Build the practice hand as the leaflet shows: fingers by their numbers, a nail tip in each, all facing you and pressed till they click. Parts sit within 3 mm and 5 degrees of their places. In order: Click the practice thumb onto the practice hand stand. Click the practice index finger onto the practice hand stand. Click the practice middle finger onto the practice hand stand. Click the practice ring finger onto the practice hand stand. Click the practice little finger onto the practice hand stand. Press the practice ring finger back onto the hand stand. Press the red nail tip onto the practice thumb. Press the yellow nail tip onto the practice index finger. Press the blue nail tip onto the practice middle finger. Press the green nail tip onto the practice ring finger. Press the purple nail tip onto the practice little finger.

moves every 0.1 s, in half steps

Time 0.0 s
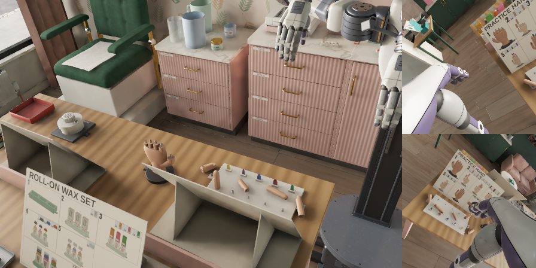C539 R564630498500600500451500413096t515488623i521606624m504606625r487607622l472604602e573615596 L603639426500600500549500587096t515512623i521394624m504394625r487393622l472396602e684586400

hold
L510500495500498500500
L526500483500496500500
L549500472500494500500
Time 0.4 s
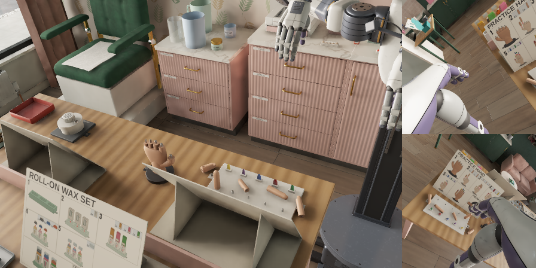C539 R564630499500600500451500413096t515488623i521606624m504606625r487607622l472604602e573615596 L607639424500600500548500588096t515512623i521394624m504394625r487393622l472396602e687586399

L568500459500492500500
L584500449500488500500
L591500445500486500500
L593500446501486498500
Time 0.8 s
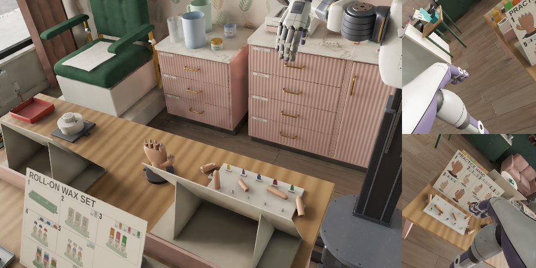C539 R564630498500600500451500413096t515488623i521606624m504606625r487607622l472604602e573615596 L625639413499600500540500592096t515512623i521394624m504394625r487393622l472396602e704588393

L595500444501486498500
L596500443500488500500
L597500441500488500500
L599500441501486498500e611520508
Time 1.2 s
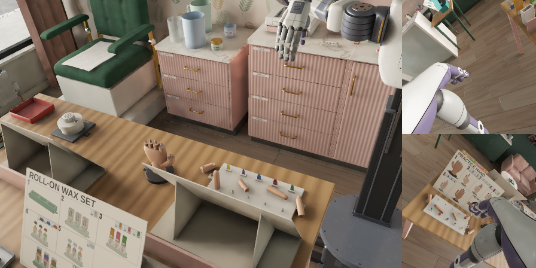C539 R564630498500600500451500413096t515488623i521606624m504606625r487607622l472604602e573615596 L646639401499600500531500595096t515512623i521394624m504394625r487393622l472396602e727592391

L596500443501486498500
L591498445498486499500
L585500450498488499500
L573500456501490498500
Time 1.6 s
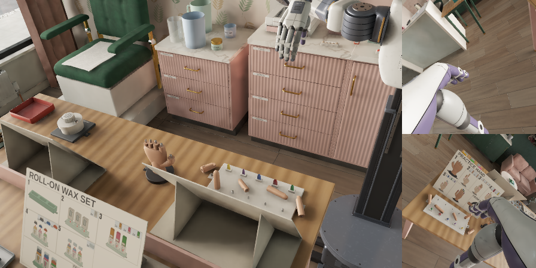C539 R564630499500600500451500413096t515488623i521606624m504606625r487607622l472604602e573615596 L665639390499600500522500598096t515512623i521394624m504394625r487393622l472396602e750599395

L563500461501492498500
L548500469500492500500
L536500478
L521500488
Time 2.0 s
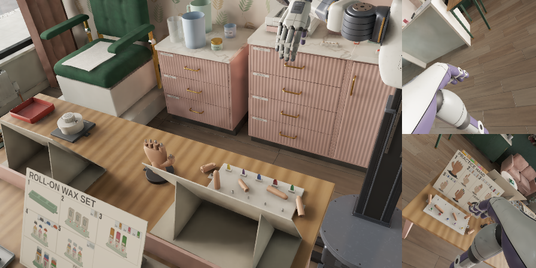C539 R564630498500600500451500413096t515488623i521606624m504606625r487607622l472604602e573615596 L675639384499600500517500599096t515512623i521394624m504394625r487393622l472396602e761604400

L508500496499498497500
hold
hold
hold
